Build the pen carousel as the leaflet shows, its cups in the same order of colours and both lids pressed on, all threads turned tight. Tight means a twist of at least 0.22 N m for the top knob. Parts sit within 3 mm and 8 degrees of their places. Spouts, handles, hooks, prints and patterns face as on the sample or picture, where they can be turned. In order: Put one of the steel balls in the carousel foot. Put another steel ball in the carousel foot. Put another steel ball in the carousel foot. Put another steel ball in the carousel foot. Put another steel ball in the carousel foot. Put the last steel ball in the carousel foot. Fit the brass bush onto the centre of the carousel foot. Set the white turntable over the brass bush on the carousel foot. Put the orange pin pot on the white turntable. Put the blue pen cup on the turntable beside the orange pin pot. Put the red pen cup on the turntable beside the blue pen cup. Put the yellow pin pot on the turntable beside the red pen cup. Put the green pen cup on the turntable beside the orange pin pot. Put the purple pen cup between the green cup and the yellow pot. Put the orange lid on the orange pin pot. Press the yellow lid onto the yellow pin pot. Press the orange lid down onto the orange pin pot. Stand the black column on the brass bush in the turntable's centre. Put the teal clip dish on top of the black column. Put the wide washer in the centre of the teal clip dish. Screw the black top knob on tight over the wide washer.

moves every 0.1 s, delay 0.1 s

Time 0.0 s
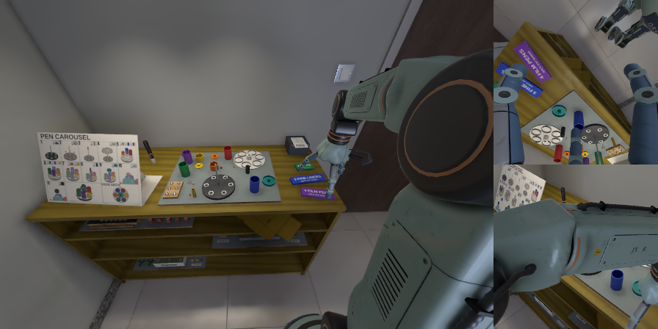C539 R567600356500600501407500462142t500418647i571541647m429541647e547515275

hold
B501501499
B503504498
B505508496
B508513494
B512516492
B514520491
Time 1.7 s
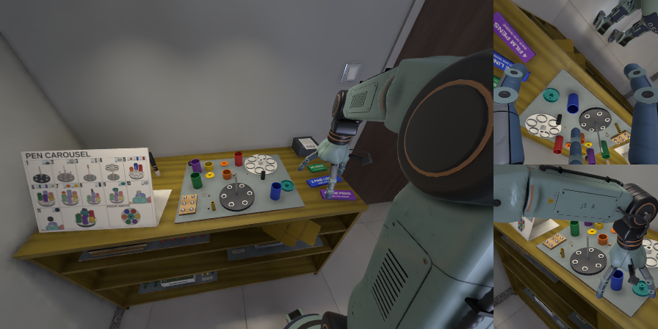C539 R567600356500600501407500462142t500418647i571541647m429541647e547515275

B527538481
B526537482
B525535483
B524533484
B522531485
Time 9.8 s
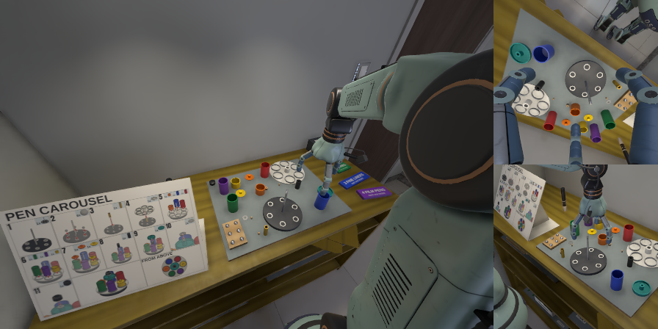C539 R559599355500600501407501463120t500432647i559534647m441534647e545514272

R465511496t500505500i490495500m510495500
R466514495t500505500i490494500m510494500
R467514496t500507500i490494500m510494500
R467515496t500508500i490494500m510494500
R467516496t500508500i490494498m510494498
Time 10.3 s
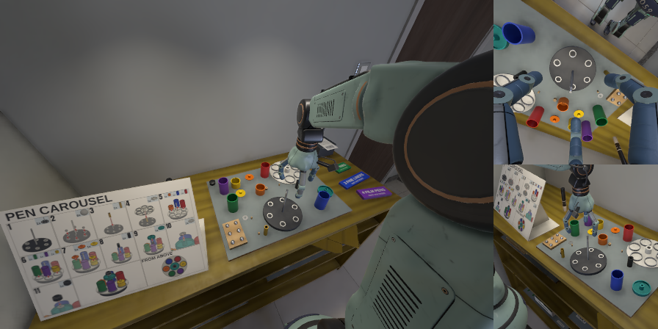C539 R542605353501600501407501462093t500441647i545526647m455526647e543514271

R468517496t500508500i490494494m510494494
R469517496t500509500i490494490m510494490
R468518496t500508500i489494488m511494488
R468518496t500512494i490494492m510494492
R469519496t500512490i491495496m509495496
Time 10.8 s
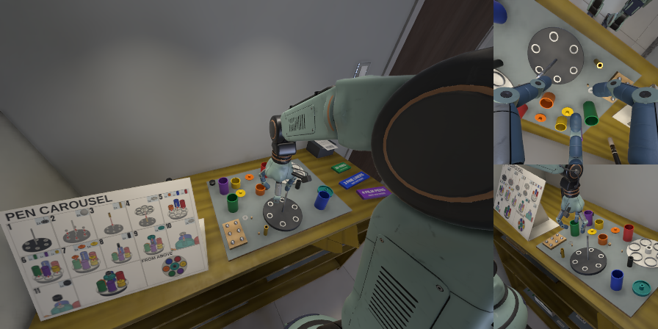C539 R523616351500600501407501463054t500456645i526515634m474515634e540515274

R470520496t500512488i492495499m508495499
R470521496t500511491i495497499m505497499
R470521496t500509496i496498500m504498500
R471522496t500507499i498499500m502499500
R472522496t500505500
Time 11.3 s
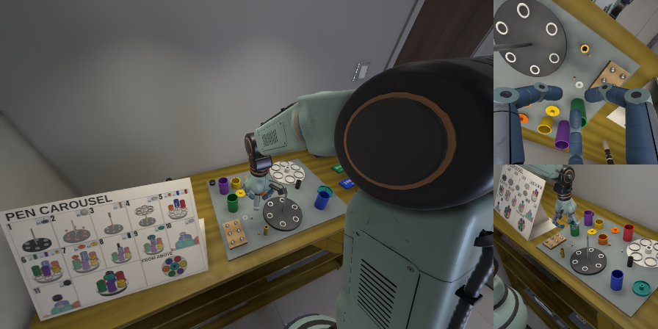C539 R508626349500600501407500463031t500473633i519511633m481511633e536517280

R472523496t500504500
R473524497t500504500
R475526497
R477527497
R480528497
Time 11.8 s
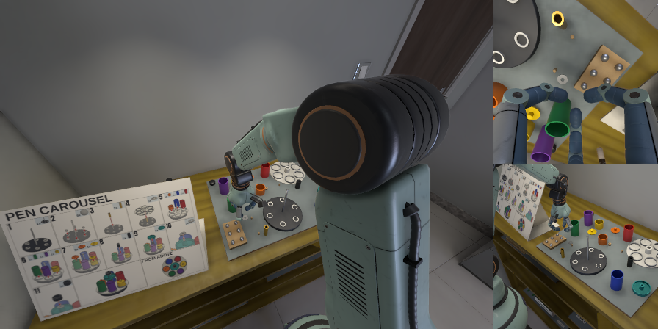C539 R494639347500600501407500463026t500479633i518510633m482510633e528522288

R485526498
R491520499
R497513499
R500506499
R500502500
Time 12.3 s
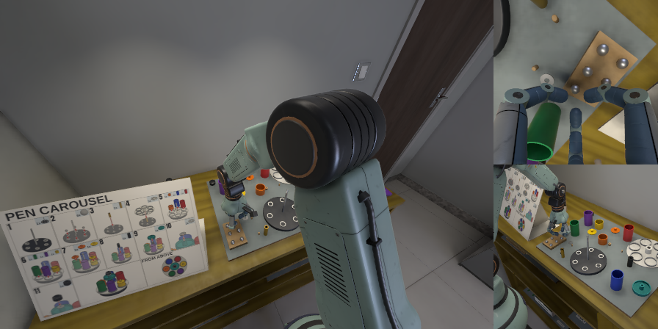C539 R488650346500600501407500463026t500479633i518510633m482510633e522527294

hold
R500500500
R500501500
R501505500
R501509501
R501512501
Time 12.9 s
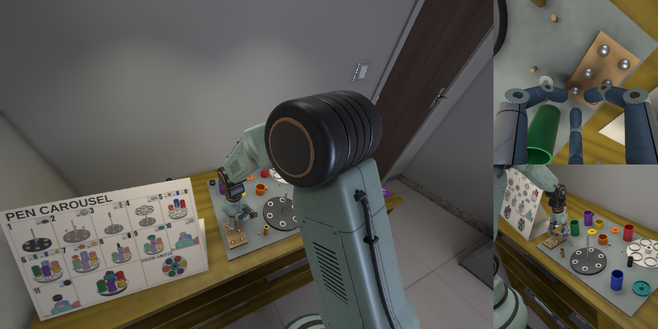C539 R488651346500600501407500463026t500479633i518510633m482510633e522527295

R500512500
R500511500
R500509500
R500505500
hold
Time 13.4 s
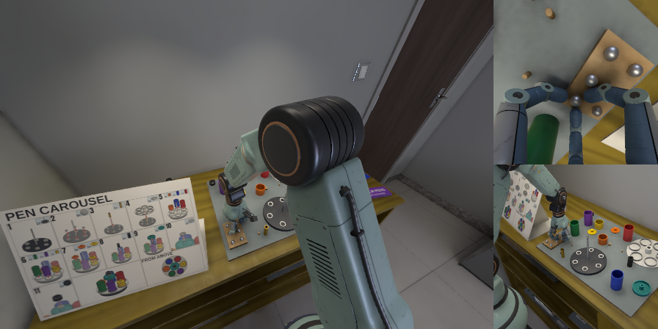C539 R489657347500600501407500463025t500479633i518510633m482510633e520530298

hold
Rt500504500i496497500m504497500
hold
Rt500504500i496498500m504497500
Rt500504500i496498500m504498500
Rt500504500i496498500m504498500
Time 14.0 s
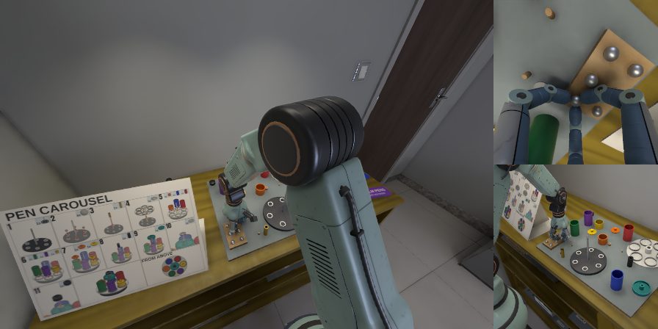C539 R489657347500600501407500463016t500484633i514508632m486508633e520530298

Rt500504500i496498500m504498500
Rt500500499i498499499m502499499
Rt500504497i493496495m507496495
Rt500508494i489494491m512494491
Rt500509494i488493490m513493490
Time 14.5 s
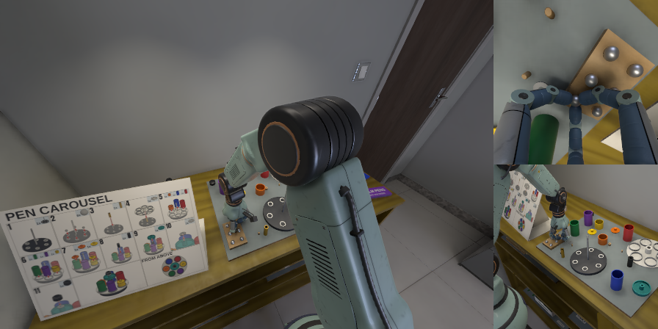C539 R489657347500600501407500463010t500486632i511506632m489506632e520530298

R501496500
R502488500
R510478500
R523470500
R535470499
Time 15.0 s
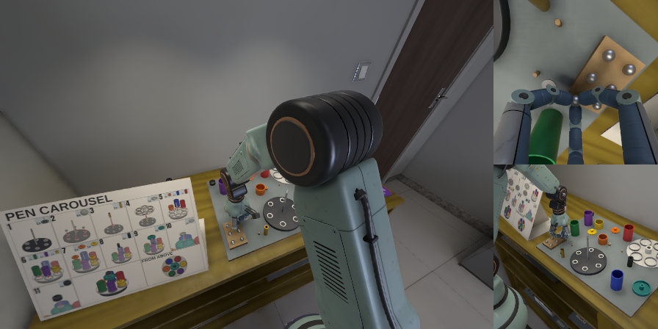C539 R492650347499600501407500463010t500487632i511506632m489506632e522527295

R543477498
R547485498
R548491499
R549497499
R550502499
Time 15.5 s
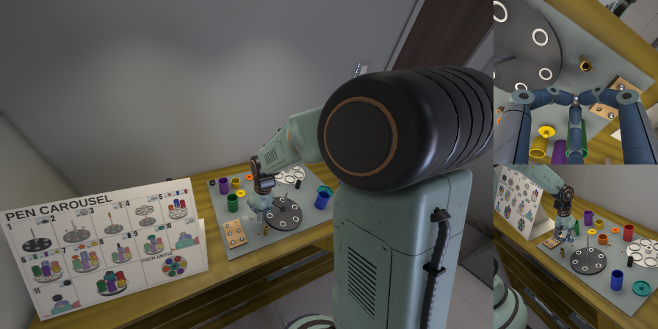C539 R516641346499600501407499463010t500487632i511506632m489506632e534520286

R547508499
R541515498
R530518499
R516516500
R506511500
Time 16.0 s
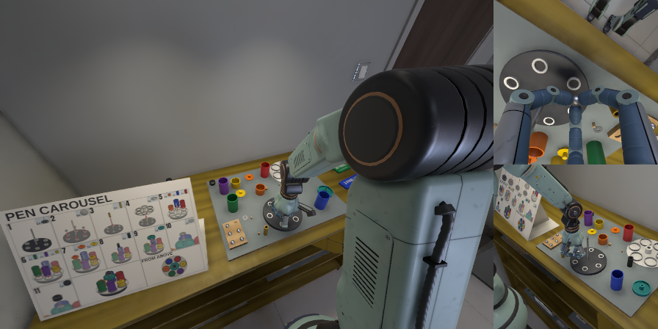C539 R537647345499600501407499463010t500487632i511506632m489506632e540519287

R501505499500499499500
R500501499
R500500500
hold
R500502500
R500506500
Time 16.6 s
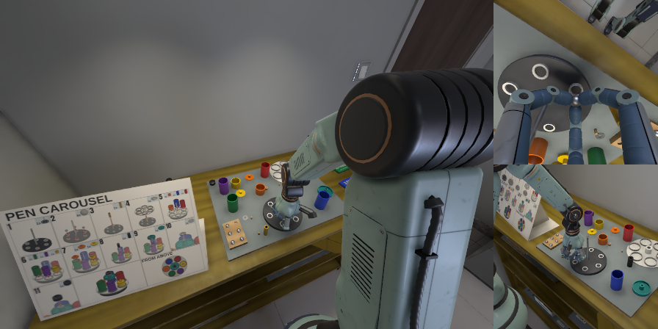C539 R538649345500600501408500462010t500487632i511506632m489506632e541520289

R500510500
R500511500
R500510500
R500508500
R500505500
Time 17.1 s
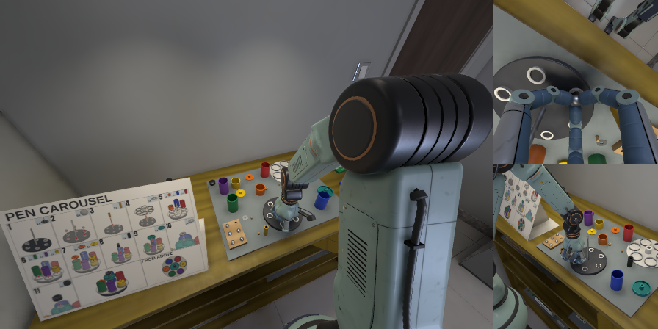C539 R538654345500600501408500462010t500487632i511506632m489506632e540522293

R500502500
hold
hold
Rt500504498i493497496m506496496
Rt500499500i499500500m501500500
Rt500498500i502501500m498501500
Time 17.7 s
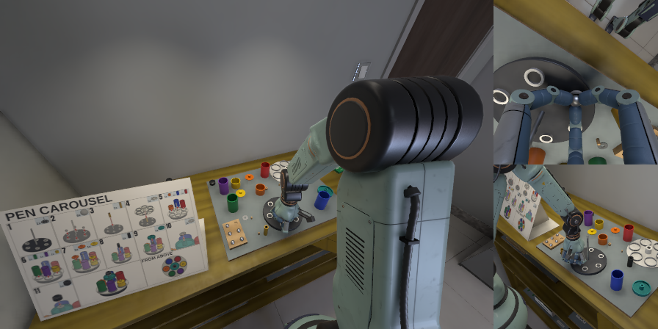C539 R538655345500600501408500462010t500487632i511506632m489506632e540523294

Rt500496500i504502500m496502500
Rt500494500i506503500m494504500
Ri505503500
hold
hold
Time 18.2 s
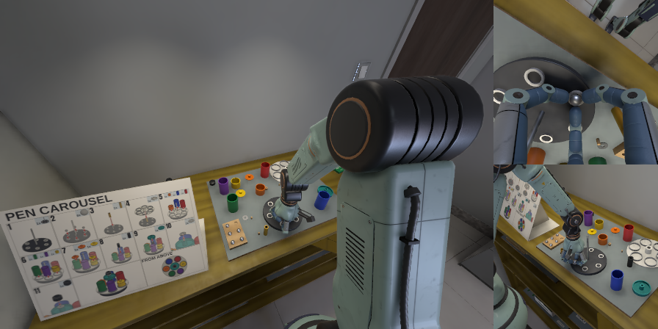C539 R538655345500600501408500462023t500480632i517509632m483509632e540523294

R499496500
R498488500
R492478500500501500500
R483468499500503500500
R471467499500506500500
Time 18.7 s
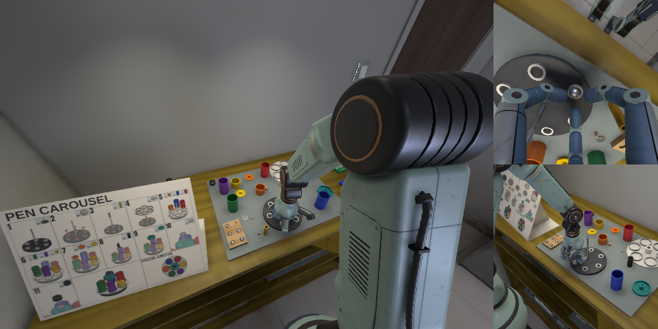C539 R536650345500600501407500462026t500479632i518510632m482510633e540521290

R461476499500507500500
R454486499499508500500
R452494499499508500500
R451501499500508501500
R451506499500508501500
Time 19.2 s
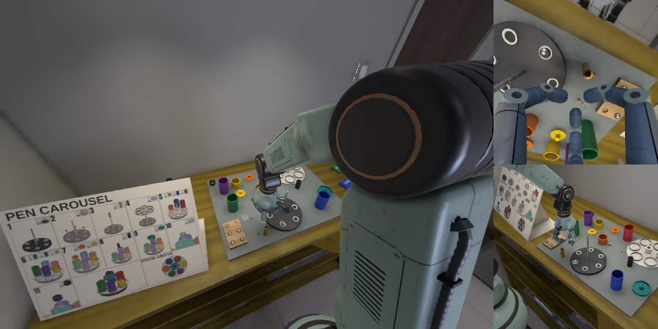C539 R515639344501600500403501475026t500479632i518510632m482510633e535519283

R452509499500508501500
R453512499500508501500
R455515498500508501500
R459518498500507501500
R468517499500506501500
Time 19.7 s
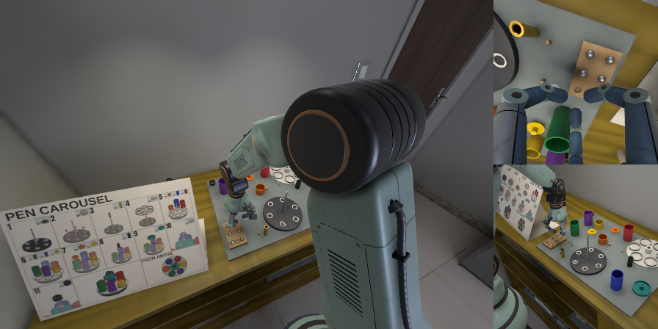C539 R490644344501600500401501490026t500479632i518510632m482510633e524524290

R481514500
R492509500
hold
R499501500
R500500500500501500500
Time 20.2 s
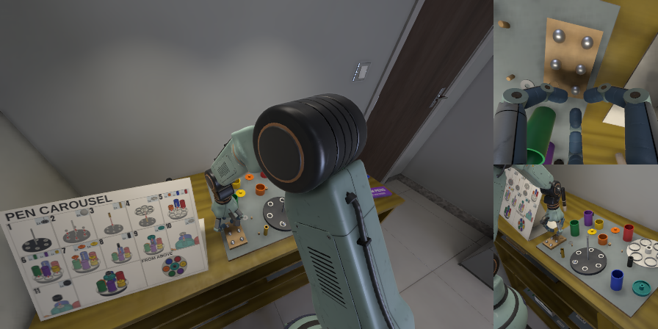C539 R480650343500600500400500495026t500479632i518510632m482510633e518528294

hold
hold
R500505500
R501511500
R501513500
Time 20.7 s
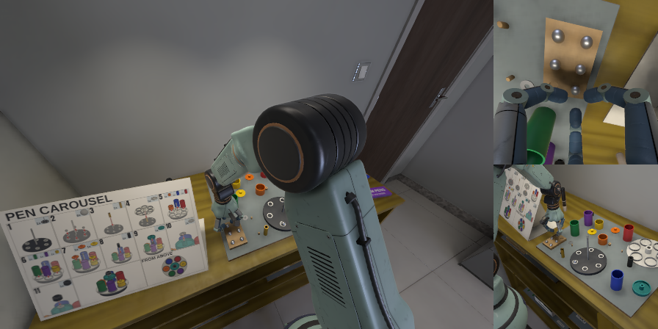C539 R480651343500600500400500496026t500479632i518510632m482510633e518528294

R500511500
R500509500
R500508500
R500505500
hold
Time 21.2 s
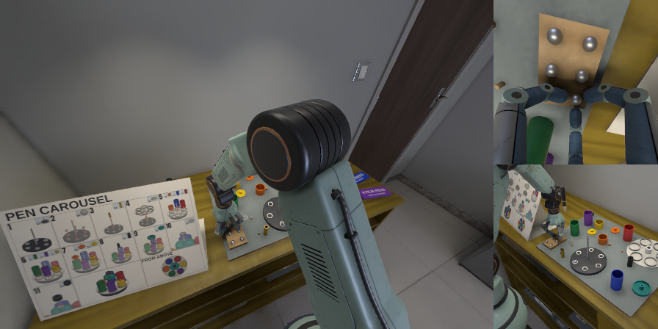C539 R480657343500600500400500496026t500479632i518510632m482510633e516531297

hold
Rt500505500i496498500m504498500
hold
Rt500505500
Rt500504500i496498500m504498500
hold
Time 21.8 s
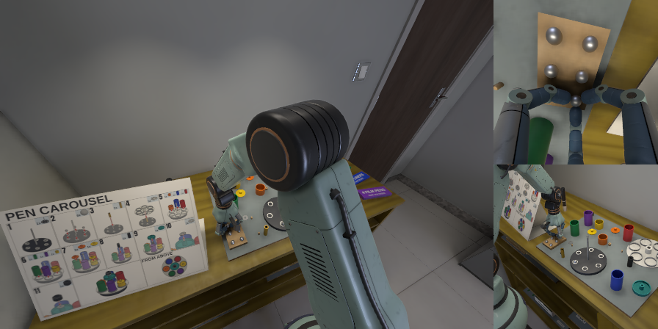C539 R480657343500600500400500496017t500484632i515508632m486508632e516531297

Rt500503501i496498501m504498501
Rt500499500i500500501m500500501
Rt500502498i496497497m504497497
Rt500506494i491495492m509495492
Rt500509494i488493490m512493490
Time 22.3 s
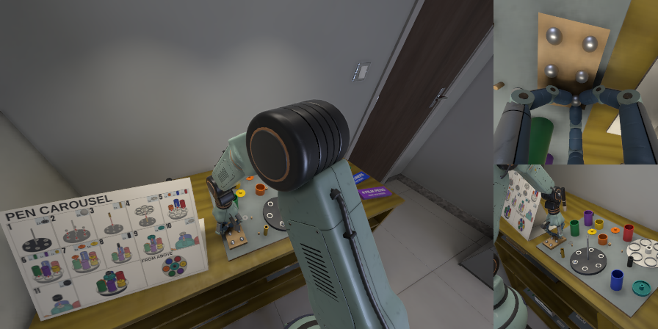C539 R480657343500600500400500496012t500486632i512507633m488507633e516531297

R501496501
R502488501
R509479502
R520471505501502500500
R532470509501503500500
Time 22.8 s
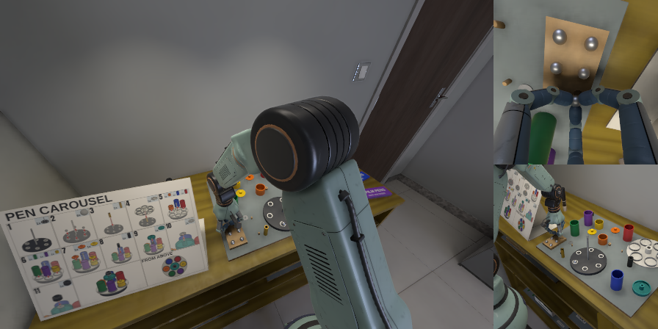C539 R482652344500600500400500496010t500487631i512506631m489506631e518528295

R540476510500503500500
R543486511499504500500
R544492512499504499500
R546497512500504499500
R546502511500504500500
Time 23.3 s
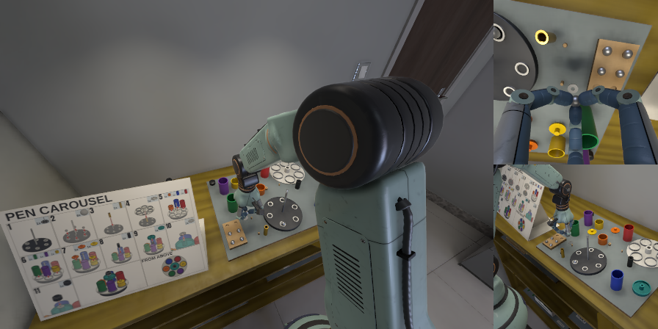C539 R503641349500600500400500502010t500487631i512506631m489506631e530522290

R543508511500504500500
R539515510500504499500
R528517507
R515516504
R505511501501501499500
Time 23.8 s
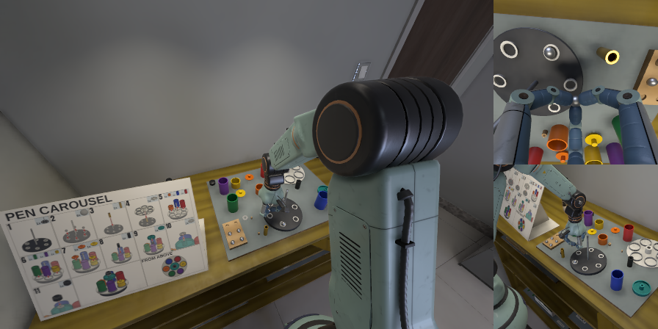C539 R525647355499600500400499509010t500487631i512506631m489506631e536524295

hold
hold
hold
hold
R500505501
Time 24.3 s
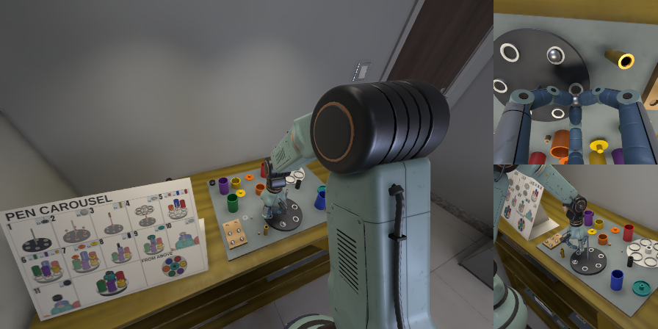C539 R525649355500600501400500510010t500487631i512506631m489506631e536524296

R500510501
R500511501
R500510500
R500508499
R500506500
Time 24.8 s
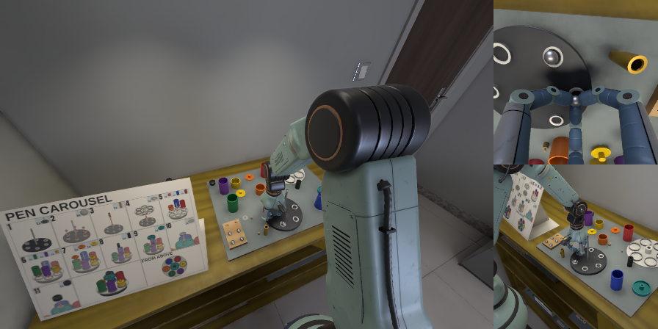C539 R525654355500600501400500510010t500487631i512506631m489506631e535526299

hold
R500501500
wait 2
Rt500504498i494496496m506497496
Rt500499500i499500500m501500500
Rt500498500i502501500m498501500
Rt500496500i504502500m496502500
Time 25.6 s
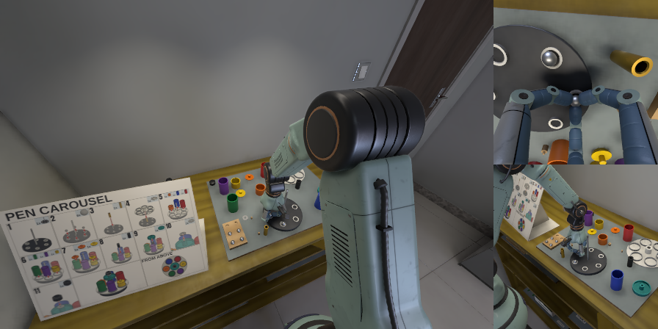C539 R525655355500600501400500510011t500486632i512506632m489506632e535527300

Rt500494500i505503500m495503500
Rm495503501
Rt500497501
hold
R500496500
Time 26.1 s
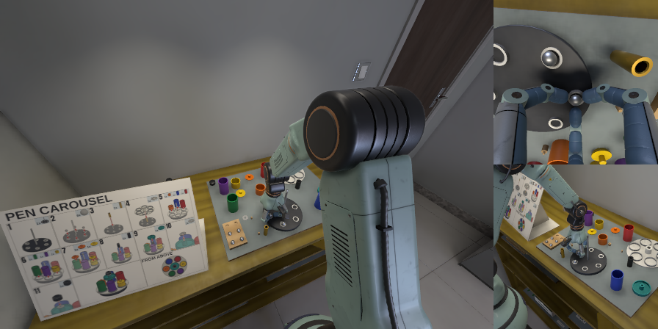C539 R525655355500600501400500510024t500480632i517509632m483510632e535527300

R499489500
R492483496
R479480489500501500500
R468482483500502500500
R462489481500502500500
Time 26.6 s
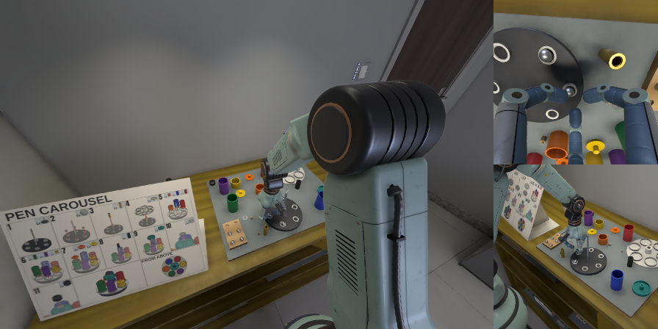C539 R519648352500600501401500511025t500479633i517510632m482510632e534523292

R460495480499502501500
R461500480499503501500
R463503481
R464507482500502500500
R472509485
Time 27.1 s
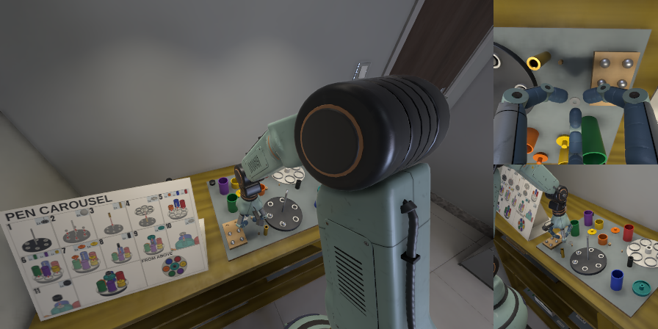C539 R500646342500600501401500515025t500479633i517510632m482510632e528522288

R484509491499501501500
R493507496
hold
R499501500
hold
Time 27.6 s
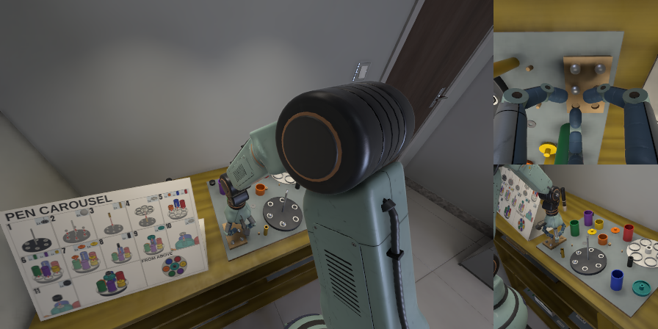C539 R492650338500600500401500517025t500479633i517510632m482510632e524524289

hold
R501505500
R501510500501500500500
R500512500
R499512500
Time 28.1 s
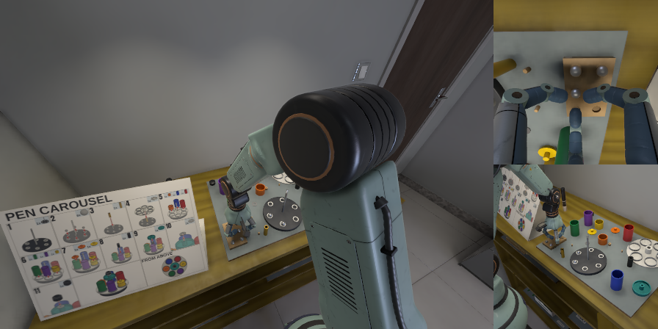C539 R492653338500600501401499516025t500479633i517510632m482510632e524524291

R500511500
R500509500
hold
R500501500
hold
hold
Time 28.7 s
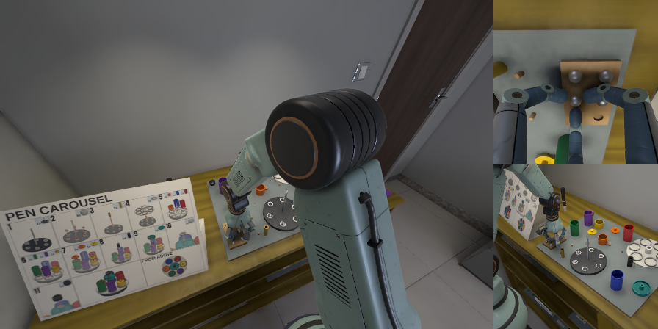C539 R492657338500600501401500516024t500480632i517510632m482510632e522526293

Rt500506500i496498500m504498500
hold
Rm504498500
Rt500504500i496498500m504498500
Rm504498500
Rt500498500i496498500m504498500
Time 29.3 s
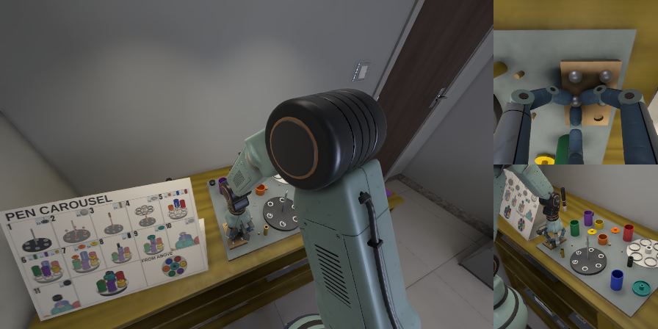C539 R492657338500600501401499516013t500486632i513507632m487508632e522526293

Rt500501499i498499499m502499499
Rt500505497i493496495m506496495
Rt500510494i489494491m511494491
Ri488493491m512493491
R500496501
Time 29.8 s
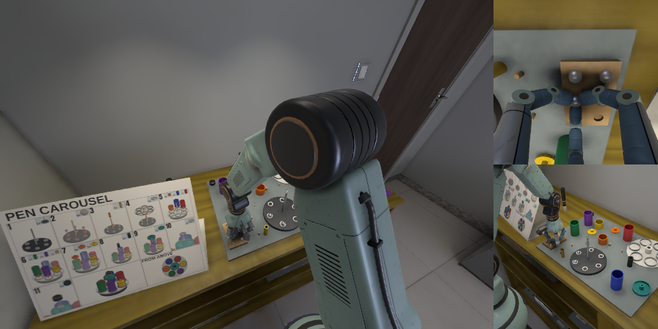C539 R492657338500600501401499516010t500487632i511506632m488507632e522526293

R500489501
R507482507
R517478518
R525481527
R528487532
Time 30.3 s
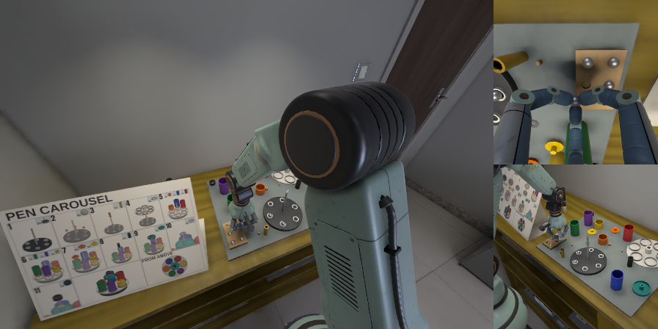C539 R496649343499600501401499516010t500487632i511506632m488506632e525524291

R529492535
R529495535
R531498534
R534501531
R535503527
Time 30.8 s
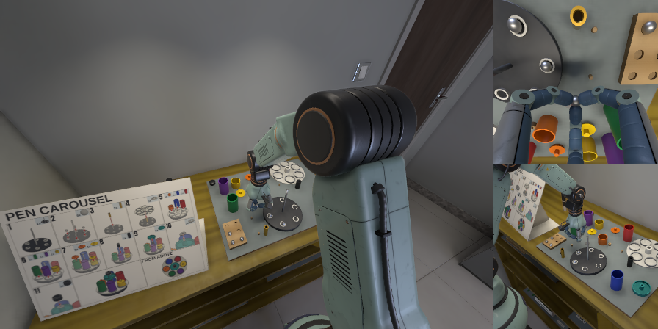C539 R513646361499600501401499516010t500487632i511506632m488506632e531526297

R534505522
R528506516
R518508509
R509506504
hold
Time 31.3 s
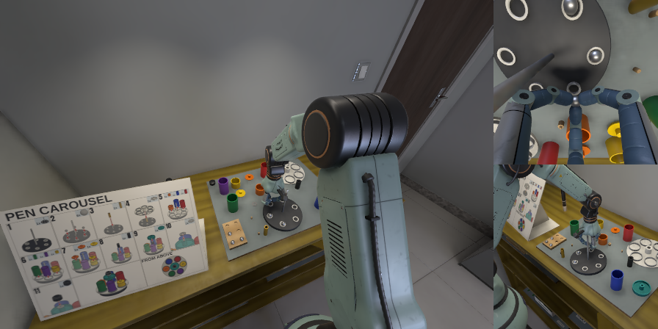C539 R527649370499600501401499516010t500487632i511506632m488506632e536530305

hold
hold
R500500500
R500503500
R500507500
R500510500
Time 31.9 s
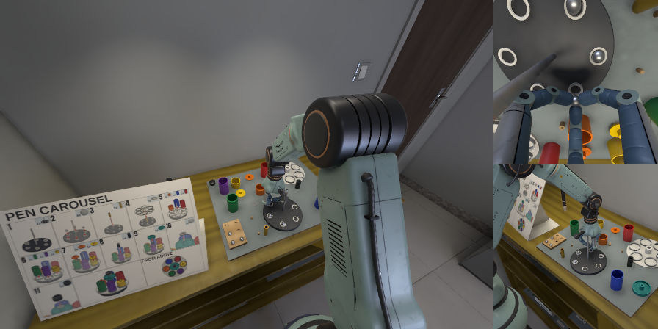C539 R528650370500600501401500516010t500487632i511506632m488506632e537530305

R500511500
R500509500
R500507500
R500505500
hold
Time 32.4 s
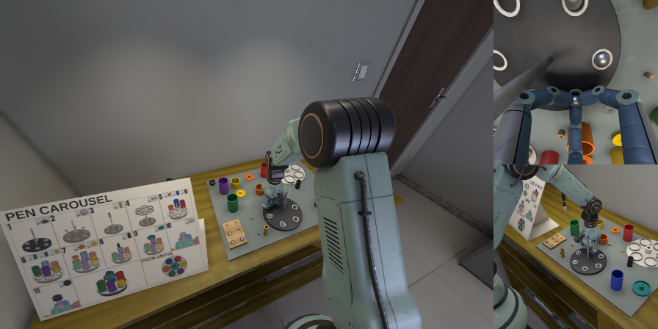C539 R528655370500600501401500516010t500487632i511506632m488506632e536532308

hold
hold
Rt500504497i494496496m506496496
Rt500501500i499500500m501500500
Rt500498500i502501500m498501500
Rt500495500i504502500m496502500
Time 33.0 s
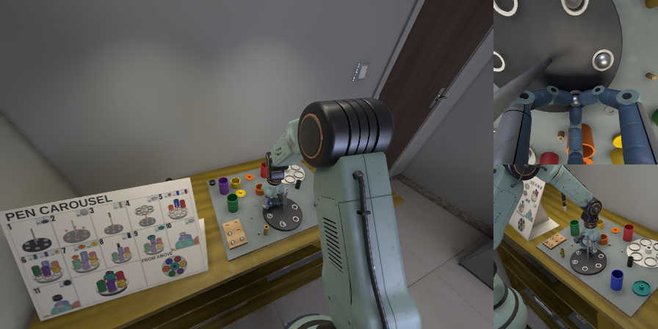C539 R528655370500600501401500516011t500487632i512507632m488507632e536533308

Rt500493500i506503500m495503500
hold
hold
Ri501501500
R500496500
R500488500
